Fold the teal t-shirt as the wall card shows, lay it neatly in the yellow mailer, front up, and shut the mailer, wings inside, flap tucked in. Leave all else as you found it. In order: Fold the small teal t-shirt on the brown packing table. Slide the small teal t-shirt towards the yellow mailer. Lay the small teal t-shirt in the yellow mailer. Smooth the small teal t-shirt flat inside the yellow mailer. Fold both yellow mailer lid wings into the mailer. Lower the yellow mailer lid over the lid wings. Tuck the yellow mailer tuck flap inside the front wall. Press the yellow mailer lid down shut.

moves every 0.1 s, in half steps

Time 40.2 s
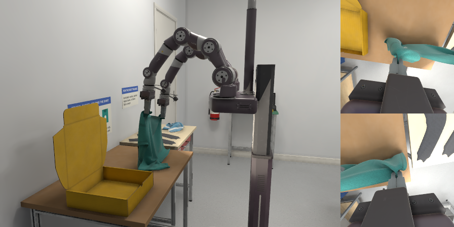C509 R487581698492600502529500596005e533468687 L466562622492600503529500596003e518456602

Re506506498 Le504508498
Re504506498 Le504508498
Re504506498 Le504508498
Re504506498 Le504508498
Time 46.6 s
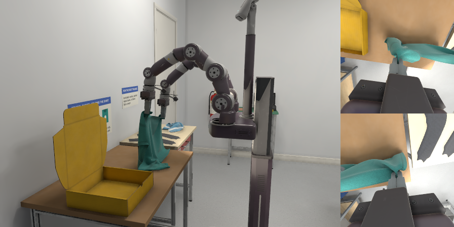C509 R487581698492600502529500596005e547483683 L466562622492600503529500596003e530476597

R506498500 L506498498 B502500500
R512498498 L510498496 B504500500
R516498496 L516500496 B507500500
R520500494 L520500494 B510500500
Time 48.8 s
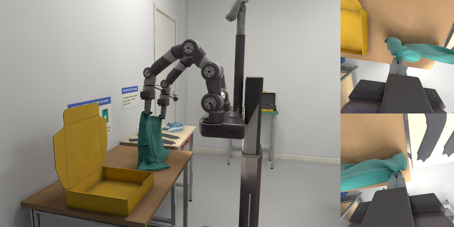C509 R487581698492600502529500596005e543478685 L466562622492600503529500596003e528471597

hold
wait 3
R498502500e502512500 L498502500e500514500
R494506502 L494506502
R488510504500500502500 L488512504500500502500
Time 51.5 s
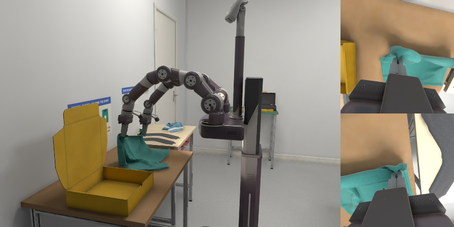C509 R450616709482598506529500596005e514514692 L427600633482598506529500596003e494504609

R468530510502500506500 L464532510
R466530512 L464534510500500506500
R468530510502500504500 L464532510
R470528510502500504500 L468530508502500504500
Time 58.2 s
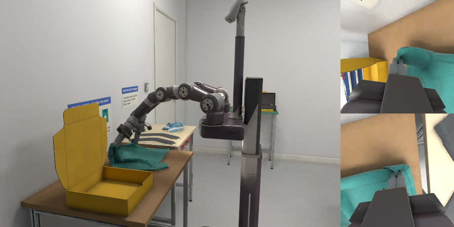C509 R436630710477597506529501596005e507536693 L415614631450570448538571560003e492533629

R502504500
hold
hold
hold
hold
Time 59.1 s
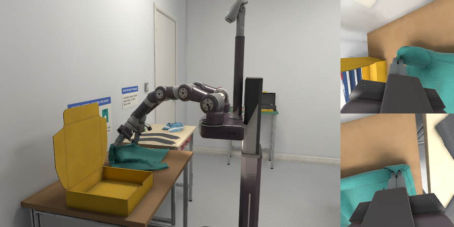C509 R436631710477597506529501596005e507537693 L416615631450570449537570561003e491532630

R504502500502502498500 L508510494506500504500
R506504498 L510512492506500506500
R506506498500500498500 L512514492508500506500
R506506498 L514516494510502508500
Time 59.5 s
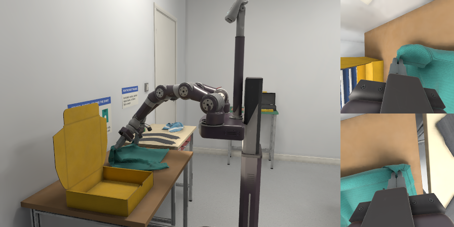C509 R437632710479597507529500596005e507538693 L418619630447571454534568565003e491530629

R506506498 L518518494508502506500
R506506498 L520520492508498504500
R508506498500500498500 L522522492506494502500
R508506500 L524524492504492500500
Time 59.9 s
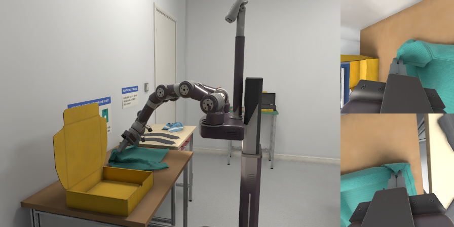C509 R438634710479598506529500596005e507539693 L422624629446572456531566569003e492530628

R506506500 L524524492504492500500
R506506498 L526526492506492502500
R508504498500500498500 L526524492506492502500
R508504498 L524520492506494500500
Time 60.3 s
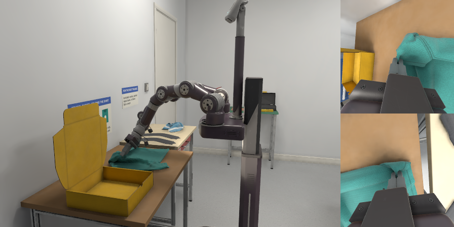C509 R439636710480598506529500596005e507540693 L427629627448573456527563573003e493532629

R508506498500500498500 L524518492506492498500
R510506498 L524516492506492496500
R510504498500500498500 L526516494506492494500
R510504498 L526516494506490494500
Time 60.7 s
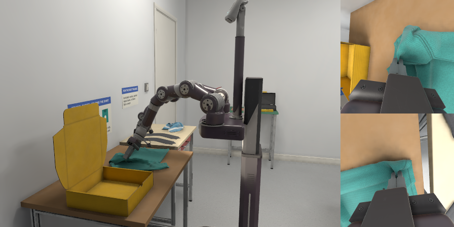C509 R441637709482598506529500596005e507540693 L432633626453577456524559577003e494532629

R510506496500500498500 L524516496506490494500
R510504496 L524514498506492496500
R510504498 L522512498506492496500
R510504498500500498500 L520510496504492496500
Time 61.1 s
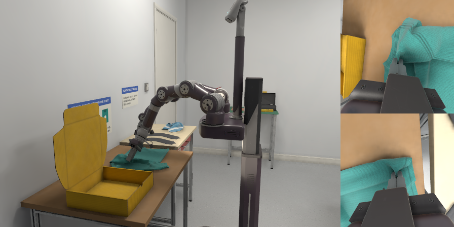C509 R442639709483598506529500596005e507540693 L437636626458580457521555581003e494533629

R510502498 L518508496504494496500
R508500498 L514504498504496496500
R506500498 L508502498
L504500498
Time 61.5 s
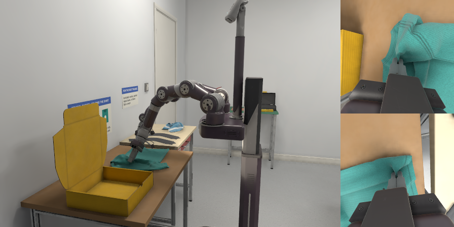C509 R443640708483598506529499596005e507540693 L439638626461582457521553582003e494532629

L504500498500498500500
hold
hold
hold
L502498500506500498510
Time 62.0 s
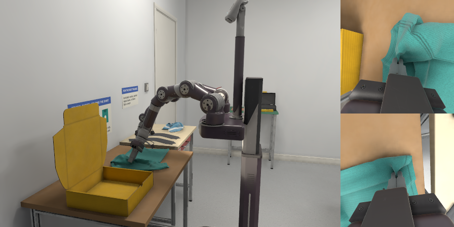C509 R443640708484598506529499596005e507540693 L439638626461582457520553582003e494533629

L502498500510500498516
L502496500512500496500
L502496500512502496510
L500496500510502496500
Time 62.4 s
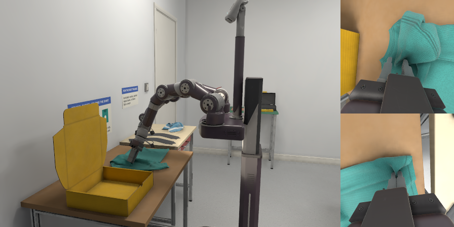C509 R443640709484598506529499596005e507540693 L439638626463586464522546586029e493530626

L500496500510500496510
L502494500512500496500
L502492498512500496500
L502486498508502496500
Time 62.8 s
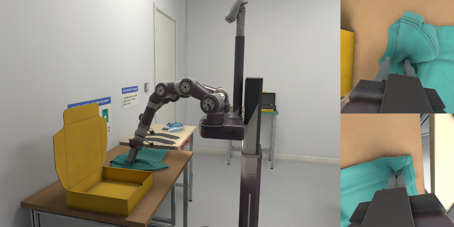C509 R443640709484598506529499596005e507540693 L439637626466589471523538590039e492526624

L500480498508504498504
L500472498506504498500
L498468498506502496500
L496472496506502496500
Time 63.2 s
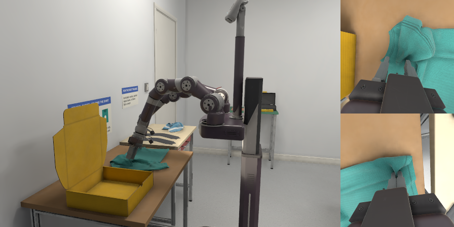C509 R443640708484598506529499596005e507540693 L438631626467591477526533591043e492520621

L494478494506502496495
L488482494504500496500
L480484492502498496495
L470486492502498496500
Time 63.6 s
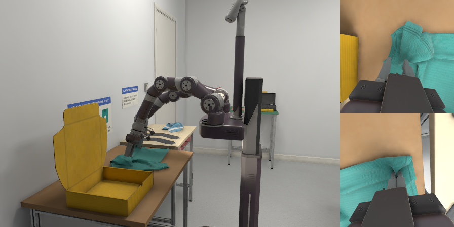C509 R443640708484598506529499596005e507540693 L435628625470593480527529592034e490517618

L464488490504500496497
L466490490
L470494490502500498500
L476496494
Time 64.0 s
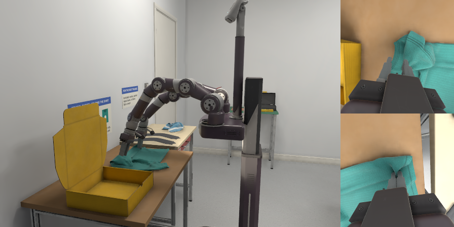C509 R443640708484598506529499596005e507540693 L428626623472594482528526592031e487519615

L482496496
L492496498502500500500
L498498498
hold
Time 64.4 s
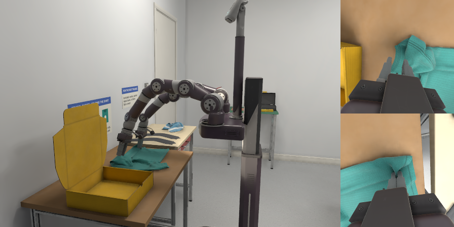C509 R443640708484598506529499596005e507540693 L425626622473595483528525593031e486521614

L502498500
hold
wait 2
L502498502
hold
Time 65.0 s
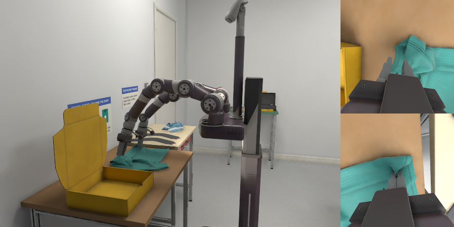C509 R443640708484598506529499596005e507540693 L425626623473595483528525593031e486521615

hold
hold
L498502498500500500495
R502500500 L494506498500498498487
R504500500498500498500 L490512496
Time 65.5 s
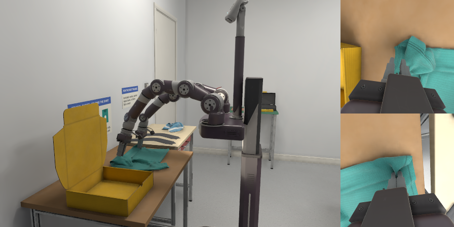C509 R443640708484598506529499596005e507540693 L424627622474595482528525593018e485522615

R504502500 L486516496502500498492
L484518496504500498500
R504502500 L486520496504500496490
R504500500500500498500 L490520498
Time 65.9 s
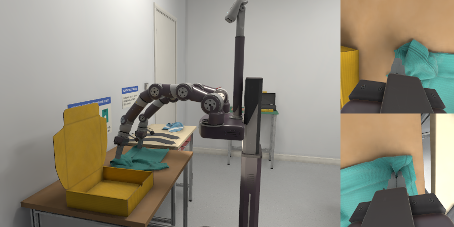C509 R443640709484599505529500596005e507541693 L420631622476596484528522593000e483528613

R504502500 L494522500502500498500
L496522500
R502500500 L498522500
R504500498498500498500 L500524500
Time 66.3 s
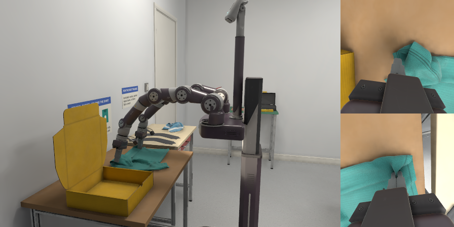C509 R444641709485599505529500596005e507542693 L419637622477596485528521594000e481534613

R504502498 L500522500
L502520500
R504500500 L502512500
hold
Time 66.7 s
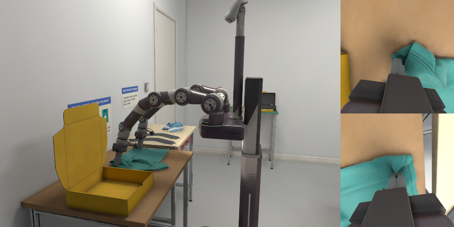C509 R444642708486599504529500596005e507543693 L419641622477596485528521593000e481539613

hold
L502498500
hold
hold
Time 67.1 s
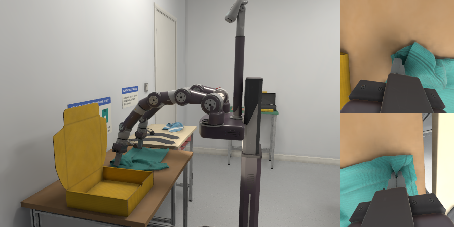C509 R444642709486599504529500596005e507543693 L419641622477596485528521594000e481539613

R502500500
L502500498
R502500500 L502502498
R502502500
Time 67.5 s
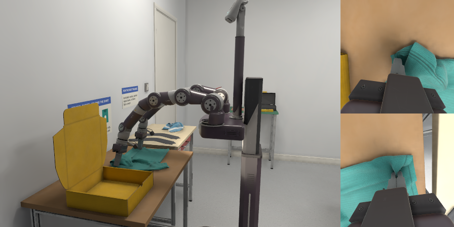C509 R444642709486599504529500596005e507544693 L419642622477596485528521594000e481539613

L502500500
R502502500 L500502498
L500502496
L500500494
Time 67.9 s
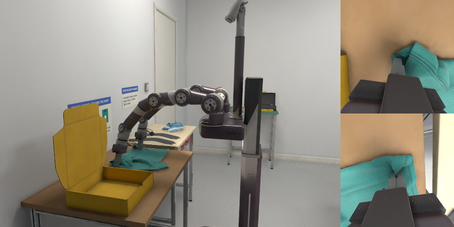C509 R444643709486599504529500596005e507545693 L418643621477596485528521594000e481540613

L498500492
L498502488
R502502500 L498500484
L496500482
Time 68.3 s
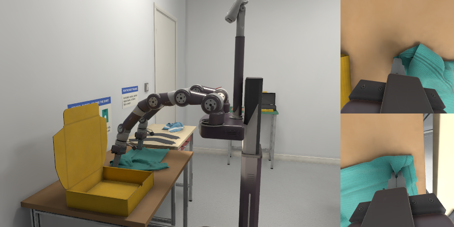C509 R444643709486599504529500596005e507545693 L417643618477596485528521594000e480541611

L496500482
L496502482
L496502482
L498500482
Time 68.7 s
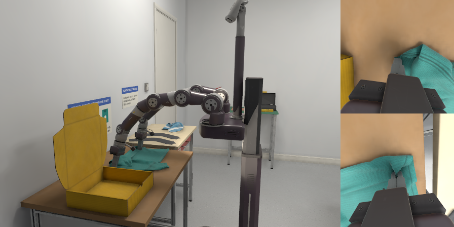C509 R444643709486599504529500596005e507545693 L416643615477596485528521594000e480541609

L498500482
L498500482
L498498482
L496498482
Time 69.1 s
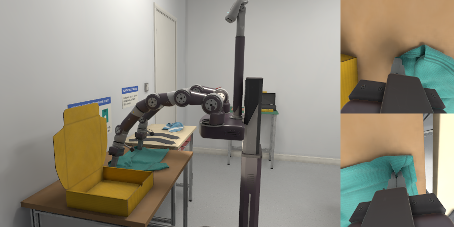C509 R444643709486599504529500596005e507545693 L415643611477596485528521594000e479541607

L496498484
L498498484
L498498486
L498498486
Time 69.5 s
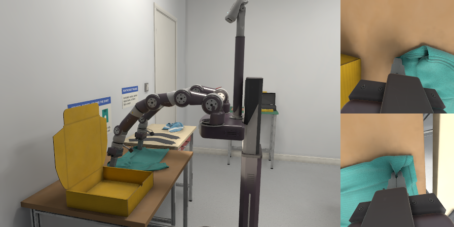C509 R444643709486599504529500596005e507545693 L414643608477596485528521594000e479541605

L498498490
L500498494
hold
L502498498
hold
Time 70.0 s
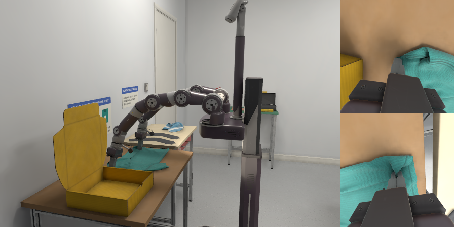C509 R444643709486599504529500596005e507545693 L414643607477596485528521594000e478541604

hold
hold
R504500500500500500506
R504500502
R504498506500500500507 L502500500
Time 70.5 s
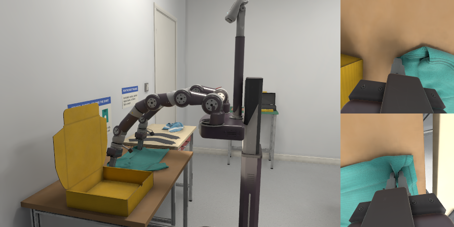C509 R444643709486599504529500596011e507545694 L414643607477596485528521594000e478541604

R506498508
R506500508500500500507
R504500508
R504500508500500500507
